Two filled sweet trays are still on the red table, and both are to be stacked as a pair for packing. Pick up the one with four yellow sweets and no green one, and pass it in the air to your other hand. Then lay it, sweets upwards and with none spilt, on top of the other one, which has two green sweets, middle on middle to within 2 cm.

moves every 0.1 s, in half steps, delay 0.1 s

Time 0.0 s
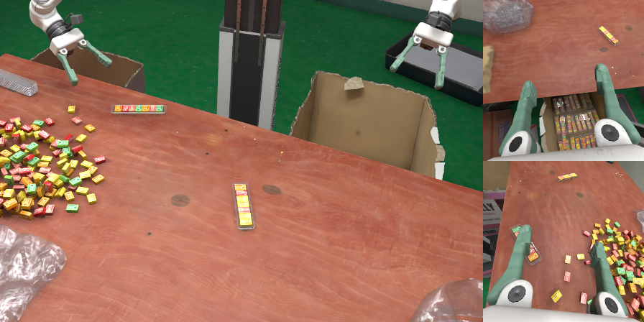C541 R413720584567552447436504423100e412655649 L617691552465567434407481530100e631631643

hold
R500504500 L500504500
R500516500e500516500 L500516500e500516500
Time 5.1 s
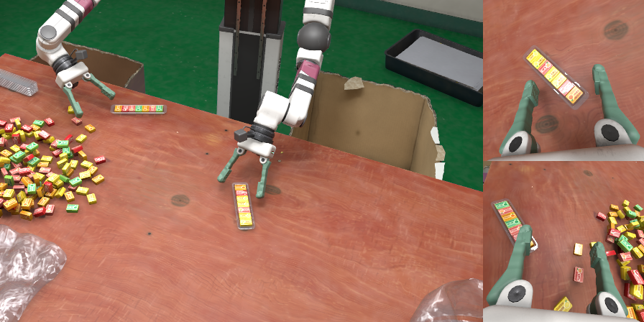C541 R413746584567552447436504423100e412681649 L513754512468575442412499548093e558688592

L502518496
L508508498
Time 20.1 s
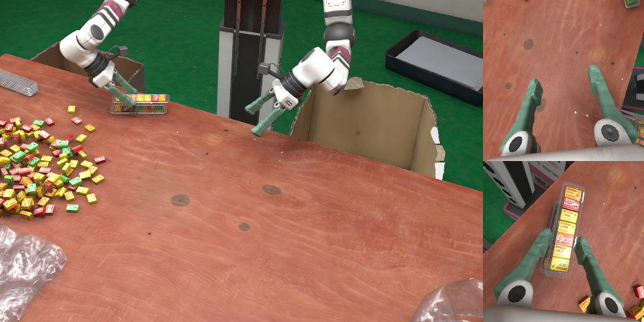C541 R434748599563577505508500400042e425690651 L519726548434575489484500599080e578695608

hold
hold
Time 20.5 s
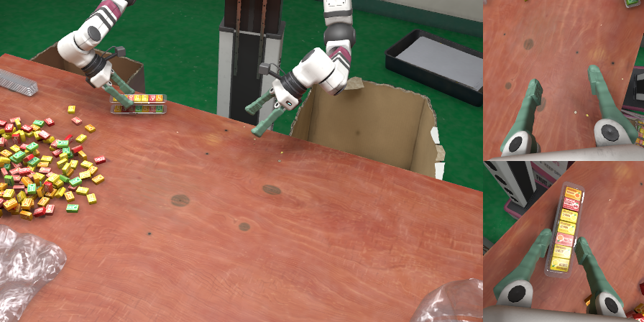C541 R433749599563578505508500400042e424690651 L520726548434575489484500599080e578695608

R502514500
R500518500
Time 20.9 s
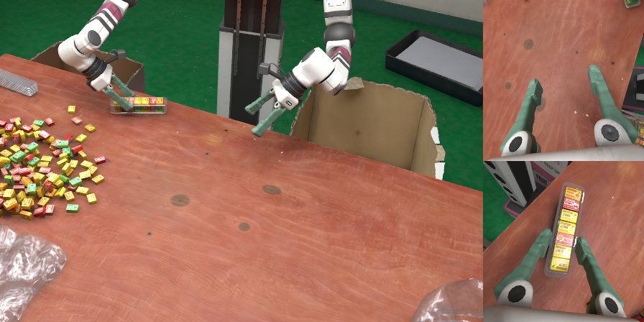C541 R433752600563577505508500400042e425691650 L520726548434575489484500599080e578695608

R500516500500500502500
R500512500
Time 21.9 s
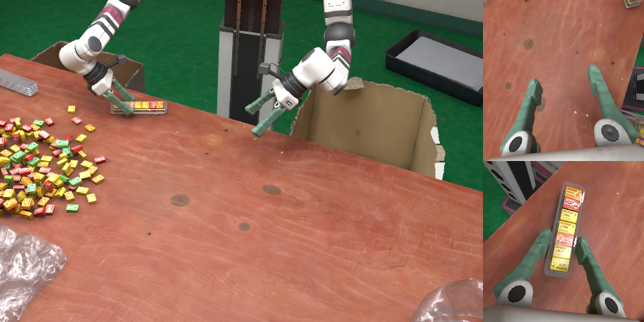C541 R433755599563578505508500400042e427691648 L520726548434575489484500599080e578695608

hold
R500500500
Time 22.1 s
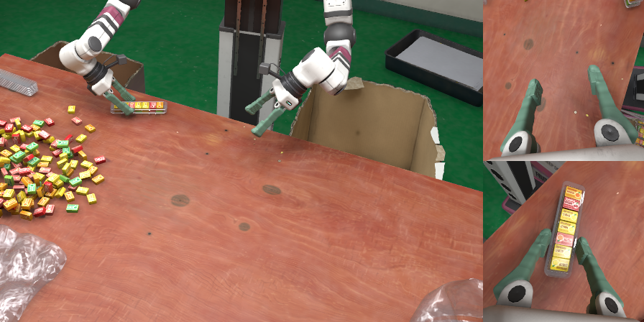C541 R433756599563578505508500400045e427691648 L520726548434575489484500599080e578695608

hold
hold
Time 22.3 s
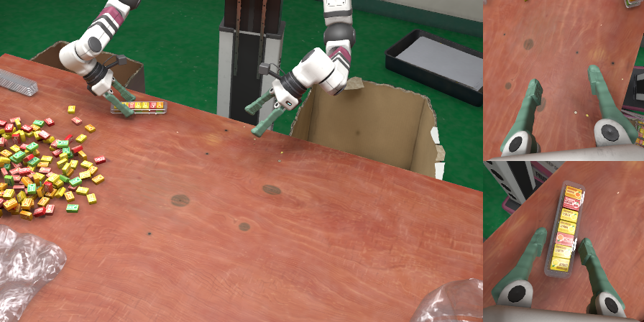C541 R433756599563578505508500400061e427692648 L519726548434575489484500599080e578695608

R494492500500500500506
R484480499
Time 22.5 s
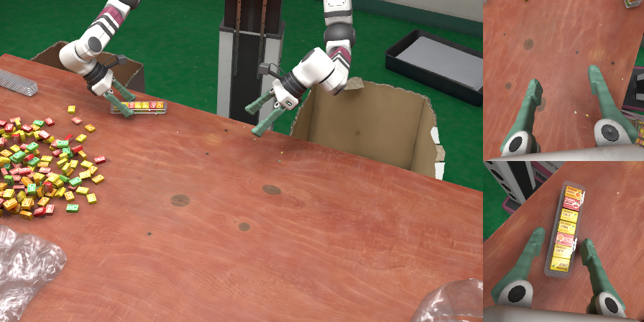C541 R433756599563578505508500400063e427692648 L520726548434575489484500599080e578695608

R472464497500500500507
R460450497
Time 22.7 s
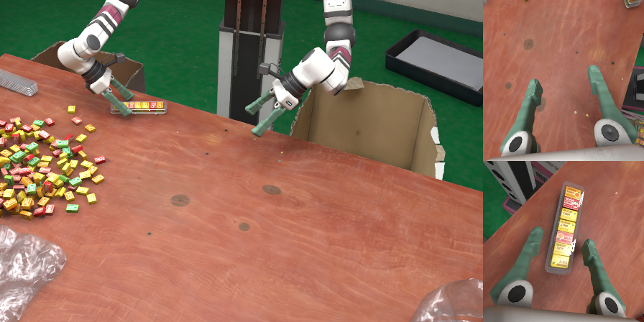C541 R431753599563578505508500400070e423690649 L520726548434575489484500599080e578695608

R454444496500500500507
R456446497
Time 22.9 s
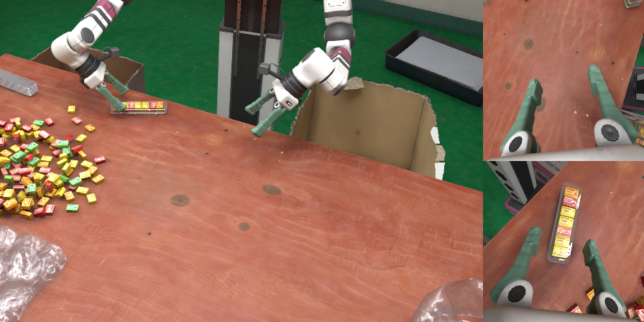C541 R426747599562578505508500400075e418686650 L520726548434575489484500599080e578695608

R466456497500500498507
R478472499
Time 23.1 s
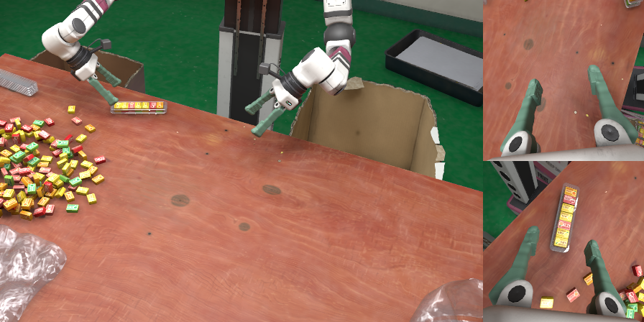C541 R422742598562578505508500400080e416684650 L520726548434575489484500599080e578695608

R488486500
R496494500
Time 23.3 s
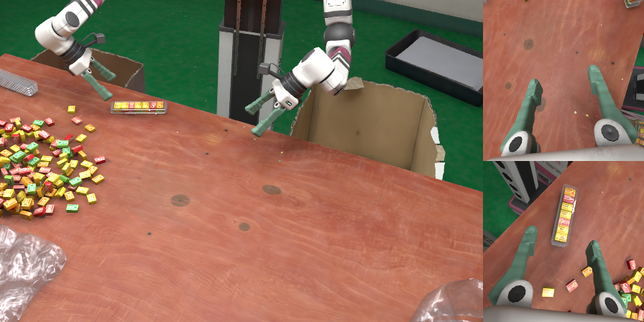C541 R419738598563578505508500400085e413682650 L520726548434575489484500599080e578695608

hold
hold
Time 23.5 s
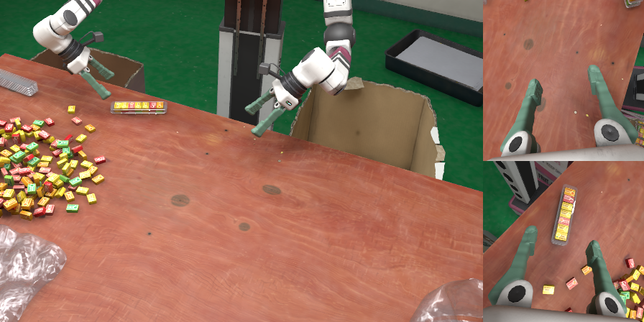C541 R419738598563578505508500400085e413681650 L520726548434575489484500599080e578695608

hold
hold
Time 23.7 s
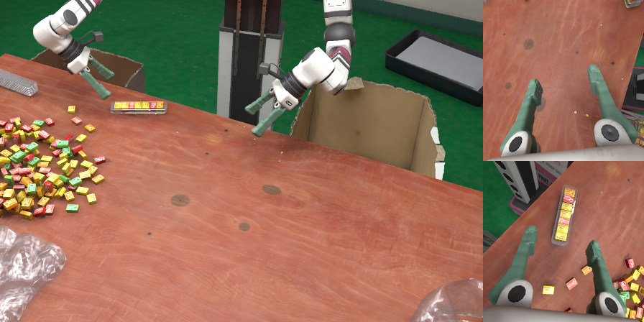C541 R419738598563578505508500400085e413681650 L520726548434575489484500599080e578695608

hold
R500500500
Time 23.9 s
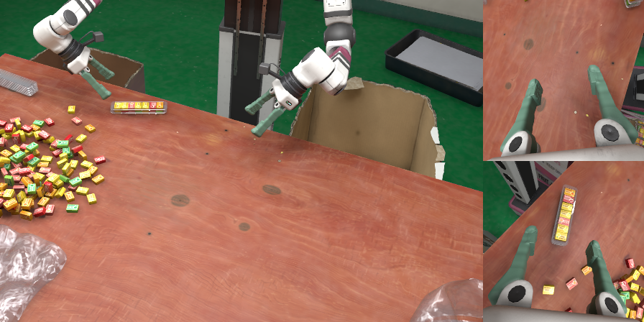C541 R419738598563578505508500400085e413682650 L520726548434575489484500599080e578695608

hold
hold
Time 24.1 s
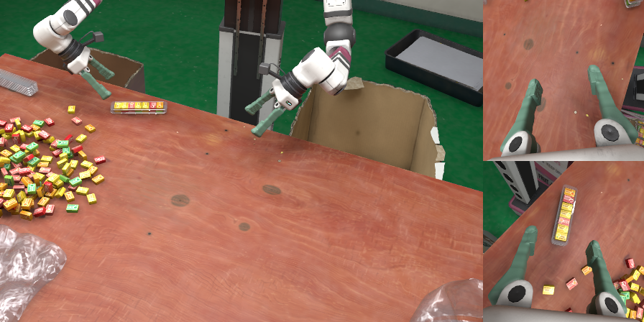C541 R419738598563578505508500400085e413682650 L520726548434575489484500599080e578695608

hold
hold
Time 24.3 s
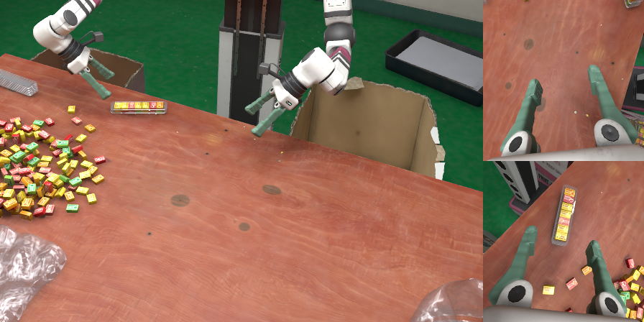C541 R419738598563578505508500400085e413682650 L520726548434575489484500599080e578695608

done
